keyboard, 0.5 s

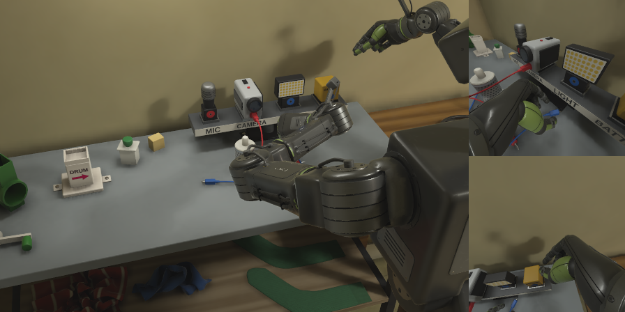R 330 692 1362, -73 69 -2, 9 13 99, 0, tips 15 36 125, 16 57 125, 6 44 74, -10 40 66, -22 39 60. L 158 878 1246, 10 79 61, 98 3 -21, 20, tips 15 -22 124, 15 -71 126, 6 -44 74, -10 -40 66, -22 -39 60. Base. Camera 926, 0 61 79, 100 0 0

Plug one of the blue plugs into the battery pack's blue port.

L> a2 f36 w12 x13 thumb 0 -9 0 index 1 13 0
